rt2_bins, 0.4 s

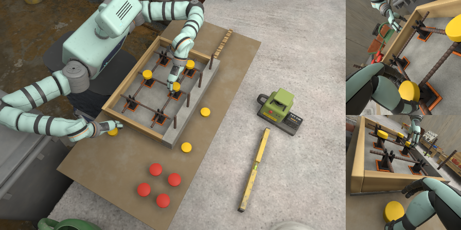R 390 -320 242, -19 19 -96, 71 70 0, 65, tips 13 1 104, 18 79 105, 3 78 105. L 541 -17 280, 14 3 -99, -1 100 3, 39, tips 13 -11 105, 17 -63 106, 3 -63 105. Base. Camera 843 -592 1217, -22 41 -88, 88 48 0

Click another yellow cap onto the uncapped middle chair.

0 128 128 128 128 128 128 48 128 128 128 128 128 128 128 128 128 128 128 130 128 128 128 122 127 140 129 128 121 129 128 124 128 128 128 128
